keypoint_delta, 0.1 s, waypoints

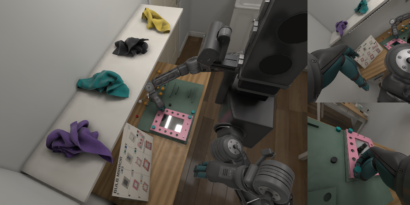R -75 1191 709, -1 100 0, 60 1 -80, 17, tips 15 30 124, 25 63 125, 7 62 125, -10 43 56. L 140 676 120, 0 100 0, 93 0 -36, 96, tips 15 12 123, 21 -106 124, 4 -106 125, -13 -107 122. Base. Camera 1250, -9 84 54, 99 11 0

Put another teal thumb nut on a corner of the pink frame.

R500501500513500490484500507t501512497i498493498m500494498r500500500 L500501500 B500499500
